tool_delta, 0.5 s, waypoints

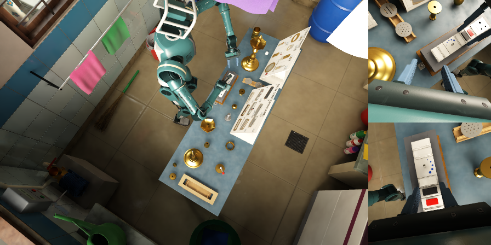R 229 1614 828, 26 86 43, 86 0 -51, 44. L 295 1564 978, 14 84 -52, -97 1 -25, 56. Base. Camera 2437, -6 95 31, 100 6 0

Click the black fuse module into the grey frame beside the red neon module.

R500499500501499500512 L500500499
